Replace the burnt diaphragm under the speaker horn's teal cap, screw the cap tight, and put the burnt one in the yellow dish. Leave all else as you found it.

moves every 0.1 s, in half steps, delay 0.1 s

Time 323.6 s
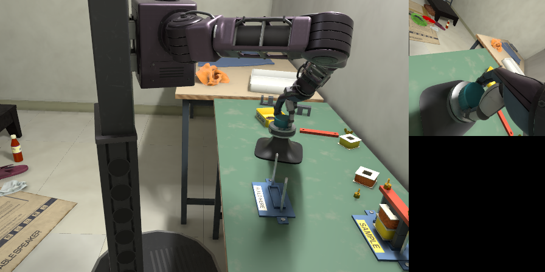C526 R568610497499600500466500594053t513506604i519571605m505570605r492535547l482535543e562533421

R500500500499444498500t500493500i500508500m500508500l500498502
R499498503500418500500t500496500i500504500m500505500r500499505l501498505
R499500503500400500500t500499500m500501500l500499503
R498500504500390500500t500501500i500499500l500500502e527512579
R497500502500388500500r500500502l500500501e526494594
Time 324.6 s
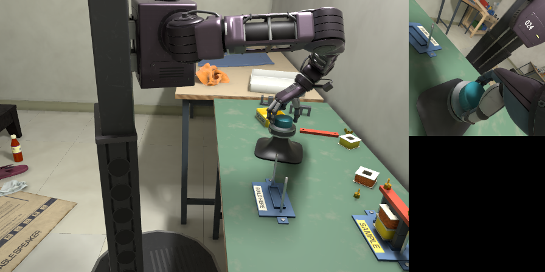C526 R568610497500600500403500474065t512500604i519578606m505578606r492534554l482533548e570532454

R497498499500388500500e478452586
R497498499500388500500
R498498501500388500500
R498500501499388498500
R498500501499388498500e481464527
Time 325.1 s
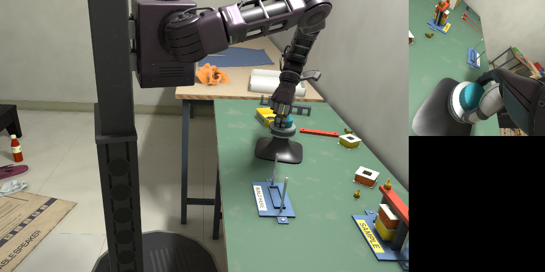C526 R568609496500600500466500406065t512500604i519578606m505578606r492534556l482532550e565521472

R497500502500388500500
R498498501500388500500
R498498501500388500500e492474491
R498498501500388500500
R498500501500388500500e509492456
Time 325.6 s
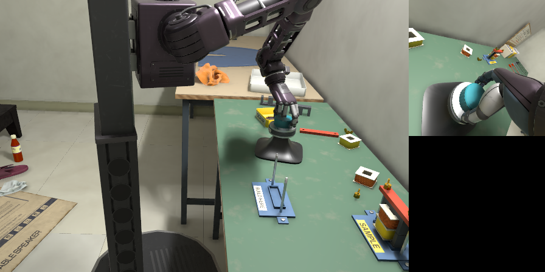C526 R569609497500600500557500418065t512500604i519578606m505578606r492534556l482532550e561513476

R498498501500390500500e521510424
R498500501502390499500
R499500503502388499500e517516393
R498500504502388499500e517534359
R498500501502388499500e506552333
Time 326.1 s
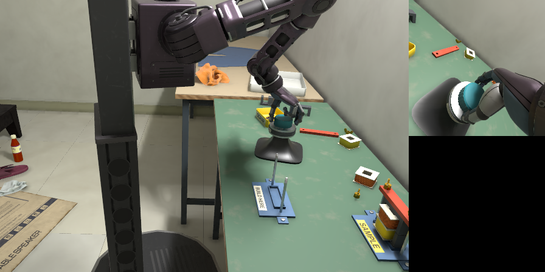C526 R568609496499600499600501500065t512500604i520578606m505578606r492534556l482532550e565514459

R500500500502388499500e489554338
R500498500502392499500e475544360
R501496502502410499500e475526404
R502498503502432499500e483508450
R502498503502462499500
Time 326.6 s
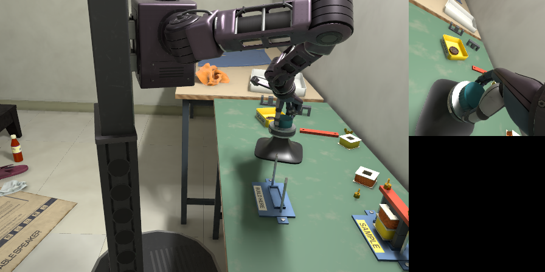C526 R568609496500600499562501578065t512500604i520578606m505578606r492534556l482532550e563524426

hold
R500498500500498500500
R500500500
hold
hold
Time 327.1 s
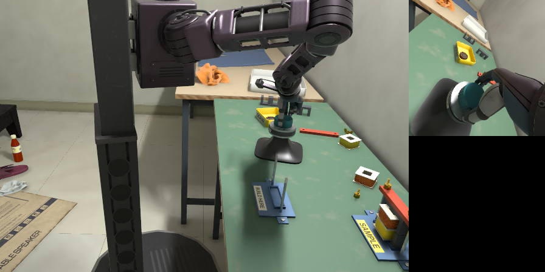C526 R568609496500600500547500588065t512500604i519578606m505578606r492534556l482532550e562524423

R497500502500502500500t500505500i500496500m500495500e499512494
Re499516489
R497500502500504500500t500505500i500496500m500495500
R498500501500508500500t500505500i500496500m500495500e499518489
R499500503500522500500t500505500i500496500m500495500e499538482
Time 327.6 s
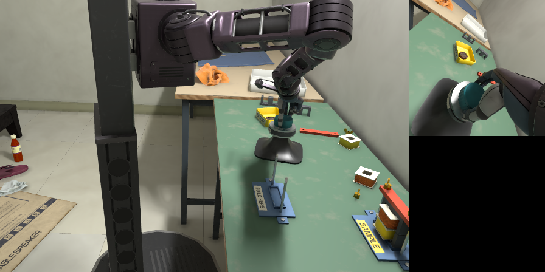C526 R568609496500600500549500587056t513505604i519574606m505573606r492534556l482532550e561526422

R499500503500542500500t501500500i500496500m500495500e501560481
R497502502500574500500t501500500i500496500m500500499e510578497
R498504501500600500500t501504500i500499500m500498499
R497504502500610500500t500514500i500496500m500494499r500500498l500501499e534532580
R496504505500606500500t501522498i499491499m500489498l500500498e541448636
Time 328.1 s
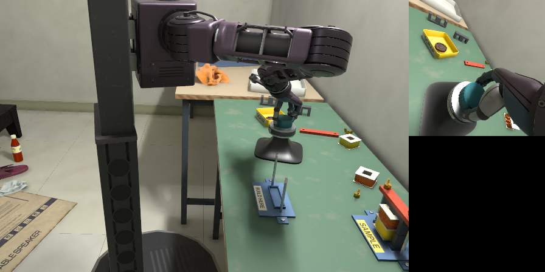C526 R568610496499600500588501548053t512505604i520571606m505571605r492534556l482532550e563539422

R498504504498608501500t502524497i499489499m500487498r500500497e528386682
R500502500497614499500i499488499m500486498l501500498e504386689
R502502499496620498500t504523497r500500498l501501498e485424660
R499504498496620498500r500500498e479454625
R499504498497622499500t504523497r500500498l500500498e474468604
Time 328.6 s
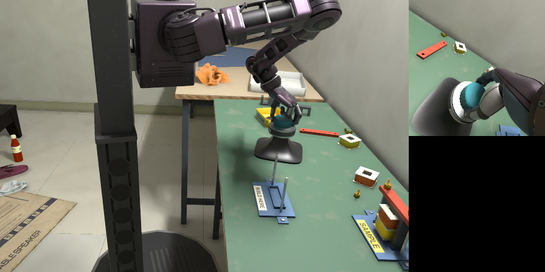C526 R568610497500600500590500457050t511508605i520570605m505570605r492534552l483533547e568522459

R500504500500622500500
R501504502500622500500r500500498l500500498e496516534
R501504502500620500500e501520518
R499504503500620500500r500500498e501514513
R499504503500620500500e504516500
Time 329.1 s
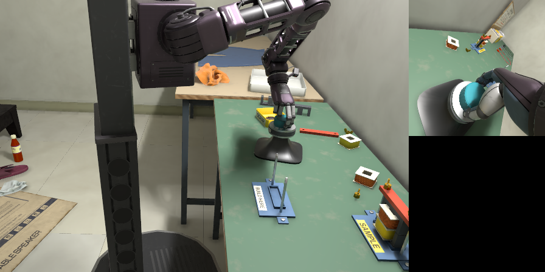C526 R568610496500600500512500401050t513507605i520570605m505570605r492534549l482533544e565520473

R501504502500620500500
R501504502500620500500r499501499l500501499e513522470
R501504502500622500500
R501504502499622498500
R501504502499620498500
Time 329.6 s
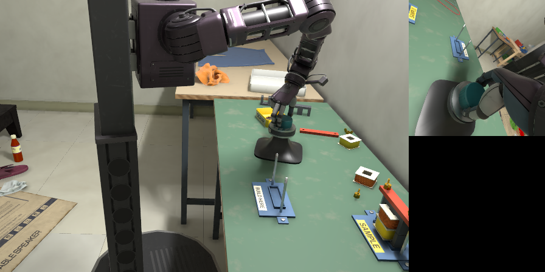C526 R568610496499600500422499437050t514507605i520570605m505570605r491535548l482534543e567525468

R501504502499620498500t501523497r500501499l500501500e510518412
R501504502500604500500e506528402
R503504501502582499500e503534413
R503504501502550499500
hold
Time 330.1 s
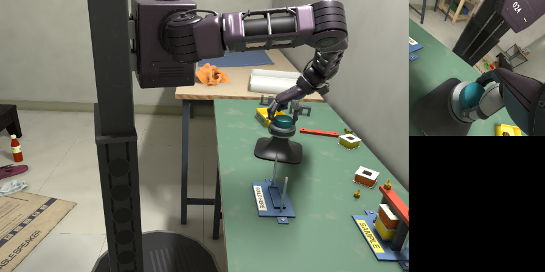C526 R568610496500600500401500516050t513507605i520570605m505570605r491536547l482535543e569530448

hold
R501504502500502500500
hold
R501502502t500516499i499493500m500492499
R501498502499502498500t500504500i500498500m500498500
R501494502t500499500i500502500m500501500
